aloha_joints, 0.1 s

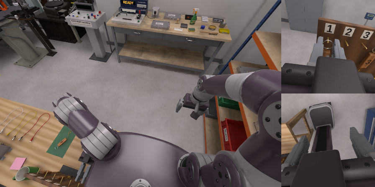R joints -8 -3 12 129 0 43 8, 315 -151 1271, 0 0 -100, 0 -100 0, 94. L joints 66 75 36 112 105 -70 41, -108 308 1073, -100 0 -7, 0 100 -1, 23. Torso joints 937. Base. Camera 10 20 1802, 55 15 -82, 26 -97 0
[1.145, 1.312, 0.629, 1.953, 1.839, -1.229, 0.714, 0.25, -0.144, -0.060, 0.213, 2.246, 0.001, 0.743, 0.143, 1.00, 0.937, 0.000, 0.000, 0.000]

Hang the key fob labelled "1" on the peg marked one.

[1.272, 1.347, 0.614, 1.966, 1.728, -1.312, 0.768, 0.00, -0.143, -0.059, 0.209, 2.247, 0.000, 0.746, 0.143, 1.00, 0.937, 0.000, 0.000, 0.000]
